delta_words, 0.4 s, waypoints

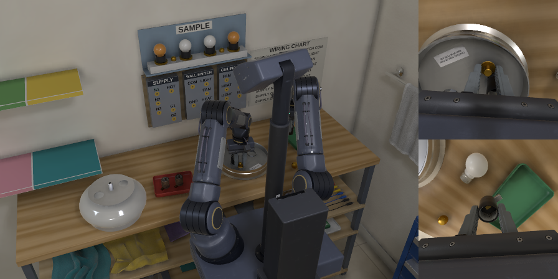R 345 1072 1578, 0 100 1, 43 0 90, 33. L 103 1136 1402, 0 100 0, -99 0 -17, 24. Base. Camera 2042, -2 58 81, 100 3 0

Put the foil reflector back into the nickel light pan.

R left 106 up 11 near 49 ccw 19 close 5 L left 18 up 58 near 10 ccw 1 B500500500
